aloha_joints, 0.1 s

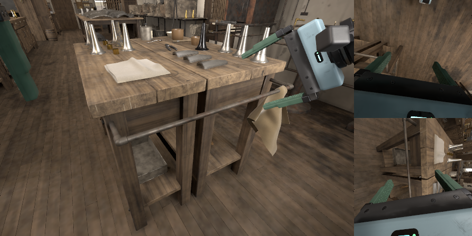R joints 99 97 -24 130 -82 64 -66, 486 -371 947, 75 26 -61, 59 15 79, 110. L joints 161 18 -76 82 -62 115 -107, 493 75 1008, 0 0 -100, 0 100 0, 110. Torso joints 170. Camera 268 -43 1079, 73 -41 -55, -49 -87 0
[2.814, 0.318, -1.328, 1.424, -1.090, 2.009, -1.862, 1.00, 1.732, 1.695, -0.417, 2.262, -1.430, 1.115, -1.146, 1.00, 0.170]

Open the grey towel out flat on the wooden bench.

[2.815, 0.317, -1.328, 1.423, -1.090, 2.009, -1.863, 1.00, 1.854, 1.637, -0.525, 2.302, -1.498, 1.040, -0.992, 1.00, 0.170]
